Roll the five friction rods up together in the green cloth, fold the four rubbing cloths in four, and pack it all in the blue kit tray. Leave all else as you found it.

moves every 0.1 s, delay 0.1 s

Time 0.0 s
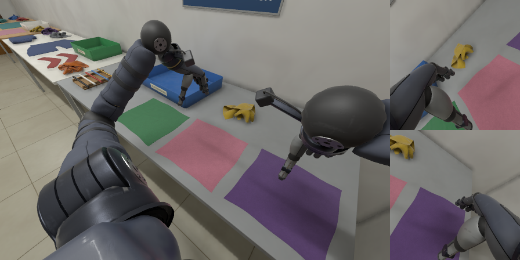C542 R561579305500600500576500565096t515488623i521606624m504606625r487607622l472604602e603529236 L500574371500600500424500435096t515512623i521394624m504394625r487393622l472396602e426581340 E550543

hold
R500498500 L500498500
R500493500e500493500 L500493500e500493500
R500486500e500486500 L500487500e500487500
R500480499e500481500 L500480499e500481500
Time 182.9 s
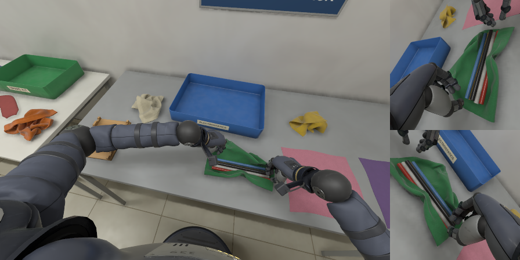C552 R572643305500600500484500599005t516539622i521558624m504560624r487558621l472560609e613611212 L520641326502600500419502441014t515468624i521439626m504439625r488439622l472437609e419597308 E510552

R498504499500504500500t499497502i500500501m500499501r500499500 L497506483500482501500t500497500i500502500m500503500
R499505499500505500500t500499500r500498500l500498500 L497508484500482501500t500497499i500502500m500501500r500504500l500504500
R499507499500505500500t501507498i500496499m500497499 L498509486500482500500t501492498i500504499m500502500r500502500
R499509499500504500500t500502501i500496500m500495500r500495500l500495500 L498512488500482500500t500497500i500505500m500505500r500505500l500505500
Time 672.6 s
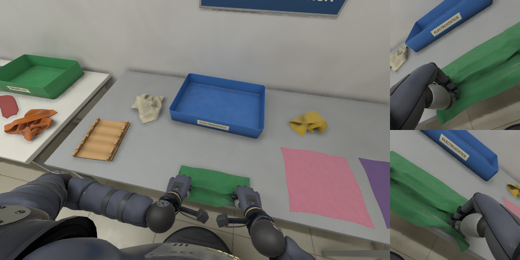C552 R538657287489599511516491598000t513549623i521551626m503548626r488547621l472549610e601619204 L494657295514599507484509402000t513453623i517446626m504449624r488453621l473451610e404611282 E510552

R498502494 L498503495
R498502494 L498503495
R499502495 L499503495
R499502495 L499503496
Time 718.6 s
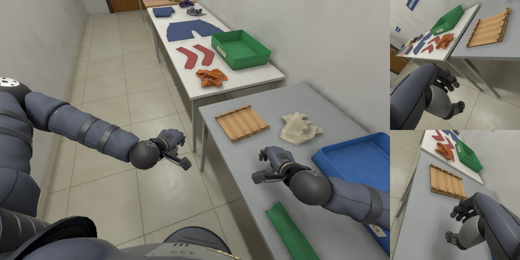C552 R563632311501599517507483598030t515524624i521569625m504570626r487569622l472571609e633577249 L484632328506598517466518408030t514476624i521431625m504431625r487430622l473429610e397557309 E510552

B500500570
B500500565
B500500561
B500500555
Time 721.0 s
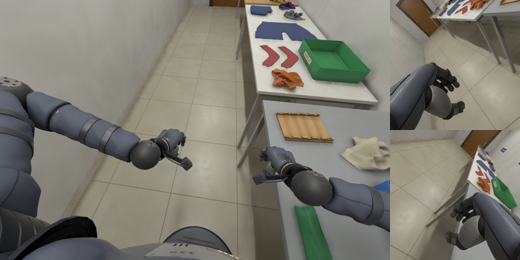C552 R563632311501599517507483598030t515524624i521569625m504570626r487569622l472571609e633577240 L485632328506598517466518408030t514476624i521431625m504431625r487430622l473429610e400558308 E510552

B430500500
B431500500
B434500500
B437500499
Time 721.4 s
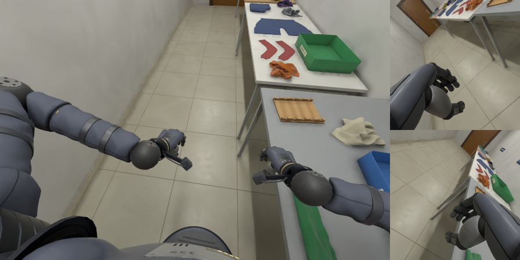C552 R563632311501598517507483598030t515524624i521569625m504570626r487569622l472571609e633577241 L485632328506598517466518408030t514476624i521431625m504431625r487430622l473429610e400558309 E510552

B442500499
B447500500
B454500500
B461500500
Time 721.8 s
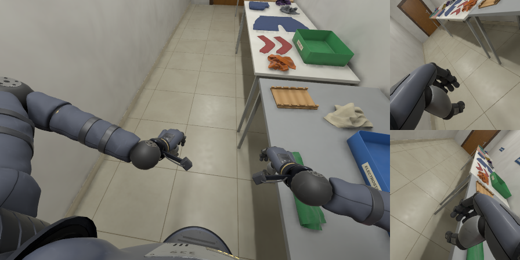C551 R563632311501598517507482598030t515524624i521569625m504570626r487569622l472571609e633577243 L485632328506598517466518408030t514476624i521431625m504431625r487430622l473429610e400558311 E510552

B468500500
L500501502 B476500500
B486500500
B495500499
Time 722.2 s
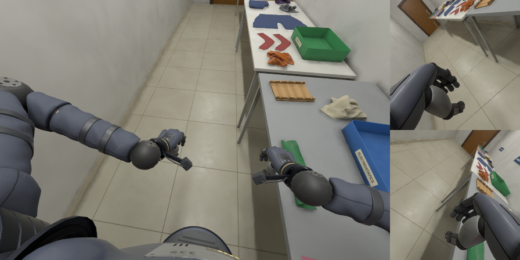C551 R563632312502598518507482598030t515524624i521569625m504570626r487569622l472571609e634577245 L485632328506598517466518408030t514476624i521431625m504431625r487430622l473429610e400558313 E510552

B499500496
B500500490
B500500483
B500500476
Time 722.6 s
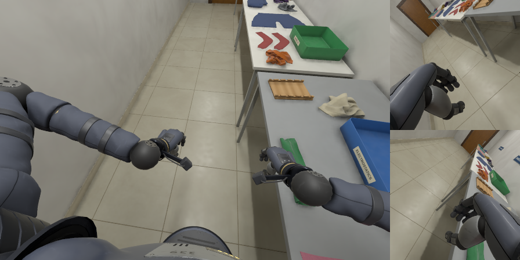C552 R563632311502599517507483598030t515524624i521569625m504570626r487569622l472571609e634577243 L485632328506598516466518408030t514476624i521431625m504431625r487430622l473429610e401558312 E510552

R501499498 L501499499 B500500469
B500500463
B500500457
B500500451
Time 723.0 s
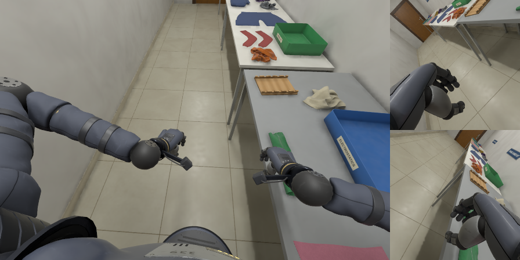C552 R563632311502598517507483598030t515524624i521569625m504570626r487569622l472571609e634577242 L485632328506598517466518408030t514476624i521431625m504431625r487430622l473429610e402558314 E510552

B500500445
R501500499 L501499499 B500500440
B500500436
B500500432
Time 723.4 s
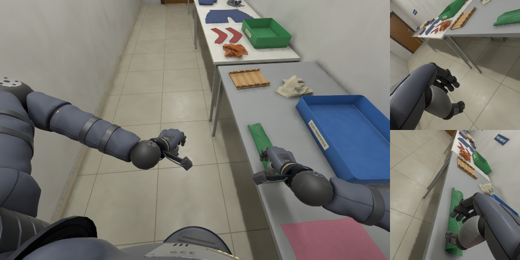C552 R563632311502598517507483598030t515524624i521569625m504570626r487569622l472571609e635577241 L485632328506598517466518408030t514476624i521431625m504431625r487430622l473429610e403558315 E510552

B500500427
B500500424
B500500421
B500500419
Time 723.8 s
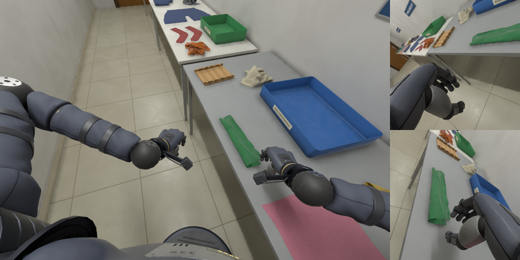C552 R563632311501598517507483598030t515524624i521569625m504570626r487569622l472571609e635577240 L485632328506598517466518408030t514476624i521431625m504431625r487430622l473429610e403558315 E510552

B500500417
B500500416
B500500415
B500500415
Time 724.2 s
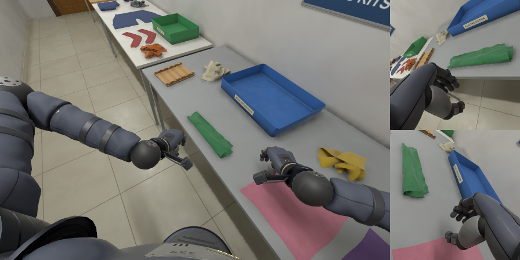C552 R563632311501598517507483598030t515524624i521569625m504570626r487569622l472571609e635576239 L485632328506598517466518408030t514476624i521431625m504431625r487430622l473429610e403558315 E510552

L501500499 B500500416
B500500417
L500500500 B500500419
B500500421
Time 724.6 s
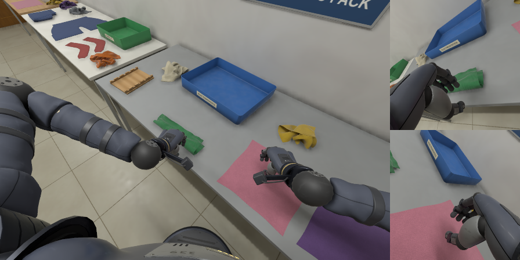C552 R563632311501598517507483598030t515524624i521569625m504570626r487569622l472571609e635576240 L485632328506598517466518408030t514476624i521431625m504431625r487430622l473429610e403558315 E510552

B500500424
B500500428
B500500432
B500500436
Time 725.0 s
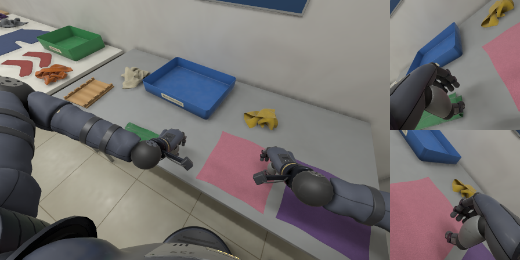C552 R563632311501598517507483598030t515524624i521569625m504570626r487569622l472571609e634576241 L485632328506598517466518408030t514476624i521431625m504431625r487430622l473429610e403558315 E510552

L499500500 B500500441
B500500446
B500500452
B500500458
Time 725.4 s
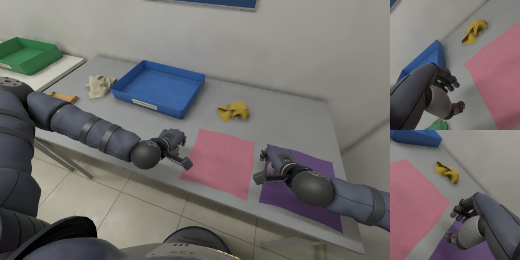C552 R563632311501598517507483598030t515524624i521569625m504570626r487569622l472571609e634576242 L485632328506598517466518408030t514476624i521431625m504431625r487430622l473429610e402558314 E510552

L499500499 B500500464
R499500500 B500500470
B500500477
B500500484
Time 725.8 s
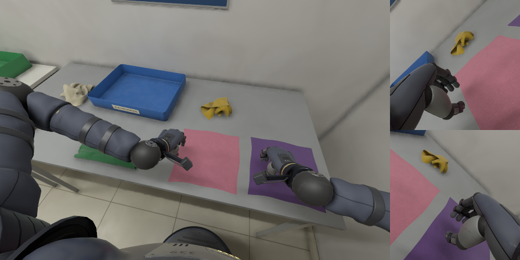C552 R563632311501598517507483598030t515524624i521569625m504570626r487569622l472571609e634577243 L485632328506598517466518408030t514476624i521431625m504431625r487430622l473429610e401558313 E510552

R499500501 L499500500 B500500491
hold
hold
R491501501499500500500 L498501499499499500500
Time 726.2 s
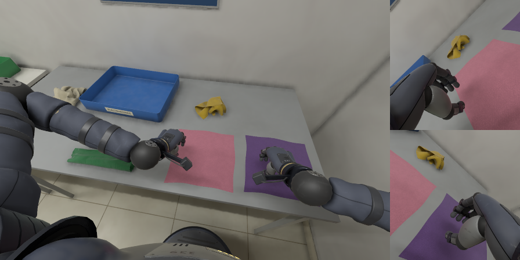C552 R563632311501598517507483598030t515524624i521569625m504570626r487569622l472571609e634577244 L485632328506598517466518408030t514476624i521431625m504431625r487430622l473429610e400558312 E510552

R482502501498501500500 L497502497498498500500
R474505502498502500500 L496505495498497501500
R470507503497502500500 L496507495497497501500
R468510503496502500500 L496510494496497501500
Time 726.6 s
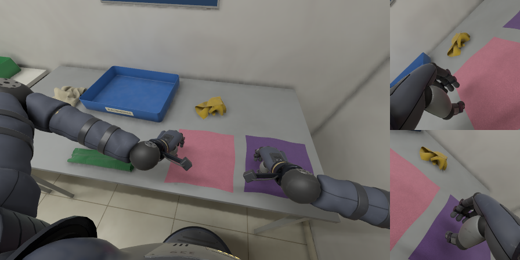C552 R554633312501599515509485598030t515524624i521569625m504570626r487569622l472571609e627585255 L484633326505599514469515406030t514476624i521431625m504431625r487430622l473429610e400559312 E510552

R468512502496502501500e474521529 L495512494496496501500
R470515501496502501500e474519526 L495515494496495501500
R473517501496502500500 L496518494496495501500
R476522500495503501500 L497522494495495501500
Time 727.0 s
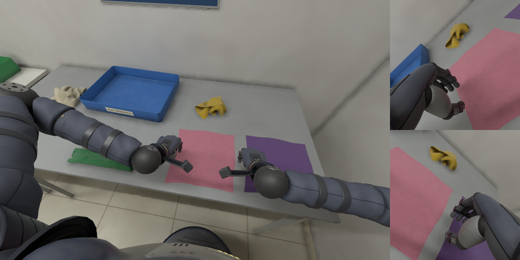C552 R541639312501600508512492599030t515524624i521569625m504570626r487569622l472571609e616594266 L482639324503600508475509404030t514476624i521431625m504431625r487430622l473429610e401563312 E510552

R480525499495503501500 L497525494495495502500e509513503
R487529497495502501500 L498528494495495502500e510513504
R493530497497502501500 L499529494496496501500e510516502
R497524497498501500500 L500524495e506513501
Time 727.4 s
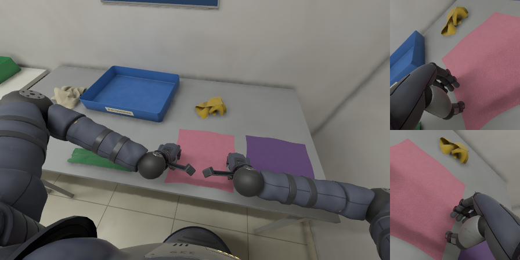C552 R534651311500600501516499599030t515524624i521569625m504570626r487569622l472571609e609601267 L480651321500600501482501402030t514476624i521431625m504431625r487430622l473429610e405569313 E510552

R499515498 L499516497
R500507499 L499508499500500500500
R500503499
hold
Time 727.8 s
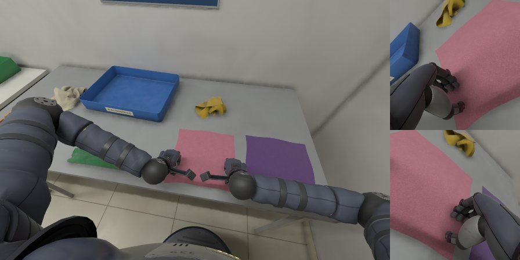C552 R533657311500600500517500599030t515524624i521569625m504570626r487569622l472571609e608603266 L480657320500600500483500401030t514476624i521431625m504431625r487430622l473429610e406572313 E510552

hold
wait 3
L500501500
R500501500
L500502500
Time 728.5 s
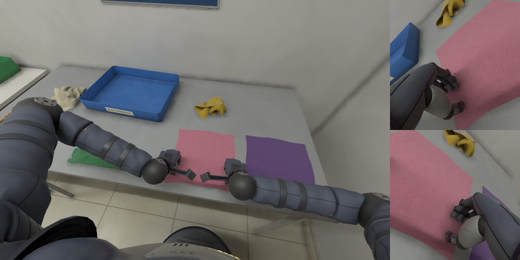C552 R533657311500600500517500599030t515524624i521569625m504570626r487569622l472571609e608603266 L480657320500600500483500401030t514476624i521431625m504431625r487430622l473429610e406572313 E510552

R500500498 L500502498
R499500495 L499502494
R499501492 L499502492
R498501492 L498502491t501500500
